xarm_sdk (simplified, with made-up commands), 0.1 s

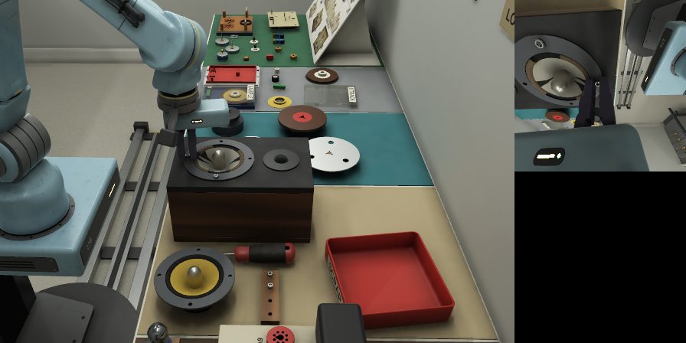R 416 -84 145, 0 0 -100, -98 -18 0, 7. Base. Camera 570 -805 641, -3 80 -60, 100 4 -1
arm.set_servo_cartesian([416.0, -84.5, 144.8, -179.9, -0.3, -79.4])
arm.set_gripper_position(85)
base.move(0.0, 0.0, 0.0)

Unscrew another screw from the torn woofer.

arm.set_servo_cartesian([416.5, -84.5, 144.8, -179.9, -0.3, -64.8])
arm.set_gripper_position(59)
base.move(0.0, 0.2, 0.0)
